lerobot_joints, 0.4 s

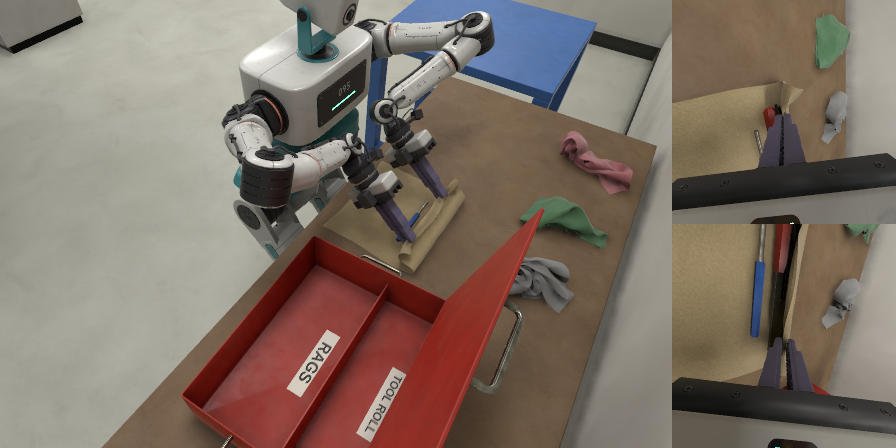R joints 118 37 -123 144 45 -78 25, 443 -144 50, 72 1 -69, 69 2 72, 9. L joints 109 12 -111 131 52 -91 35, 437 34 49, 74 1 -67, 67 2 74, 2. Torso joints 286. Base. Camera 704 -803 904, -38 53 -76, 81 59 1
{"right_j1.pos": 117.9, "right_j2.pos": 37.5, "right_j3.pos": -122.9, "right_j4.pos": 143.8, "right_j5.pos": 44.7, "right_j6.pos": -77.9, "right_j7.pos": 24.6, "right_grip.pos": 7, "left_j1.pos": 109.3, "left_j2.pos": 12.2, "left_j3.pos": -110.6, "left_j4.pos": 131.2, "left_j5.pos": 52.1, "left_j6.pos": -90.8, "left_j7.pos": 35.1, "left_grip.pos": 2, "t1.pos": 286.2, "forward.pos": 0.0, "left.pos": 0.0, "turn_left.pos": 0.0}

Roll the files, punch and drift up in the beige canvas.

{"right_j1.pos": 118.9, "right_j2.pos": 38.1, "right_j3.pos": -121.9, "right_j4.pos": 143.3, "right_j5.pos": 48.8, "right_j6.pos": -76.4, "right_j7.pos": 22.6, "right_grip.pos": 7, "left_j1.pos": 109.4, "left_j2.pos": 13.1, "left_j3.pos": -109.1, "left_j4.pos": 130.9, "left_j5.pos": 55.0, "left_j6.pos": -89.8, "left_j7.pos": 33.3, "left_grip.pos": 0, "t1.pos": 286.2, "forward.pos": -0.1, "left.pos": 0.0, "turn_left.pos": 0.0}
